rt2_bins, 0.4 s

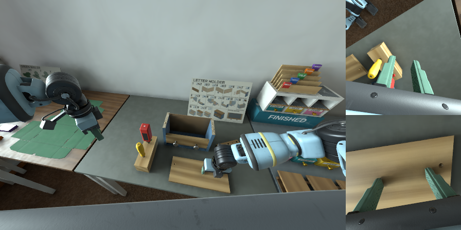R 328 -217 788, 5 -1 -100, -15 -99 0, 79. L 411 278 1048, 0 0 -100, 82 58 0, 30. Base. Head -3 45. Camera 122 -3 1424, 71 -4 -70, -5 -100 0

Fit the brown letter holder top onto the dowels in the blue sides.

0 128 128 144 128 128 128 70 128 128 128 128 128 128 184 128 128 128 128 128
